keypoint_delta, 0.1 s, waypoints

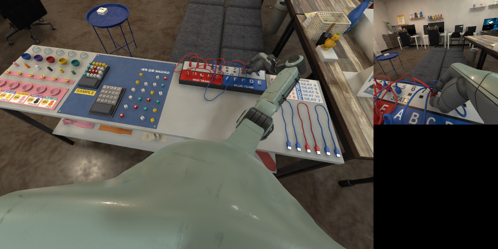R 332 602 669, -61 77 18, 24 -3 97, 0, tips 18 42 148, 22 68 150, 8 53 75, -14 52 67. Base. Camera 667, 0 88 47, 100 0 0

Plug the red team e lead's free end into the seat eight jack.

R504508511494498476494501485t503523492i503479492m500500501r500500501 B500500500
